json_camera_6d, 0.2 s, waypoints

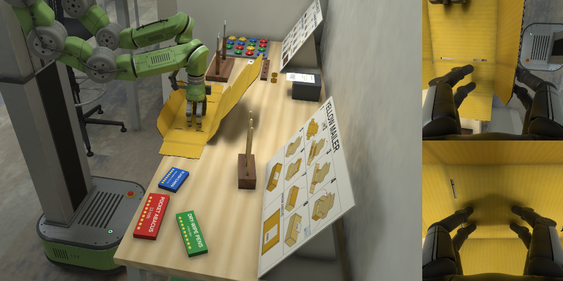R -53 -85 1357, 0 82 58, 16 -57 80, 66, tips 19 -41 147, 18 41 147, -18 41 147, -18 -41 147. L -103 -217 1508, 3 93 36, -99 -3 17, 66, tips 18 41 147, 18 -42 147, -18 -40 147, -18 40 147. Base. Camera 1583, 2 -82 -58
{"right": {"position": [-0.053, -0.085, 1.357], "rotation": [-0.987, -0.094, 0.130, 0.160, -0.571, 0.805], "gripper": 0.066, "thumb": [0.019, -0.041, 0.147], "index": [0.018, 0.041, 0.147], "middle": [-0.018, 0.041, 0.147], "ring": [-0.018, -0.041, 0.147]}, "left": {"position": [-0.103, -0.217, 1.508], "rotation": [-0.169, 0.356, -0.919, -0.985, -0.032, 0.169], "gripper": 0.066, "thumb": [0.018, 0.041, 0.147], "index": [0.018, -0.042, 0.147], "middle": [-0.018, -0.040, 0.147], "ring": [-0.018, 0.040, 0.147]}, "base": [0.000, 0.000, 0.000]}

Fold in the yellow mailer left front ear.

{"right": {"position": [-0.057, -0.070, 1.365], "rotation": [-0.987, -0.105, 0.120, 0.159, -0.564, 0.811], "gripper": 0.069, "thumb": [0.019, -0.041, 0.147], "index": [0.018, 0.044, 0.148], "middle": [-0.018, 0.041, 0.147], "ring": [-0.018, -0.043, 0.148]}, "left": {"position": [-0.096, -0.225, 1.529], "rotation": [-0.171, 0.379, -0.909, -0.984, -0.111, 0.139], "gripper": 0.066, "thumb": [0.018, 0.041, 0.147], "index": [0.018, -0.042, 0.147], "middle": [-0.018, -0.041, 0.147], "ring": [-0.018, 0.041, 0.147]}, "base": [0.000, 0.000, 0.000]}
